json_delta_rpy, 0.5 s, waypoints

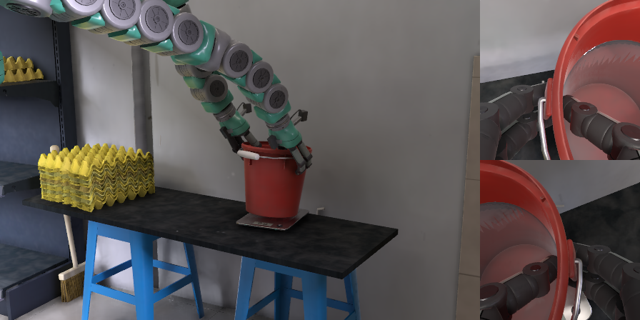R 839 276 553, 45 35 -82, 44 -89 -14, 0, tips 0 -6 145, 12 12 146, -12 9 146. L 763 424 552, 55 15 -82, 44 -89 14, 0, tips 0 6 145, 12 -11 146, -12 -9 146. Camera 351 -1177 897, 22 95 -21, 97 -23 -1

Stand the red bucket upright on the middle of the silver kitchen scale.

{"right": {"position": {"x": 0.0, "y": -2.5, "z": -8.4}, "rotation": {"roll": 0.0, "pitch": -0.1, "yaw": 0.1}, "thumb": {"thumb_x": 0.0, "thumb_y": 27.6, "thumb_z": -18.9}, "index": {"index_x": 0.0, "index_y": -22.7, "index_z": -11.2}, "middle": {"middle_x": 0.0, "middle_y": -21.6, "middle_z": -12.0}}, "left": {"position": {"x": 1.2, "y": -0.8, "z": -7.9}, "rotation": {"roll": -0.1, "pitch": -0.1, "yaw": 0.0}, "thumb": {"thumb_x": 0.0, "thumb_y": -29.1, "thumb_z": -19.3}, "index": {"index_x": 0.0, "index_y": 24.0, "index_z": -12.2}, "middle": {"middle_x": 0.0, "middle_y": 23.7, "middle_z": -13.9}}}
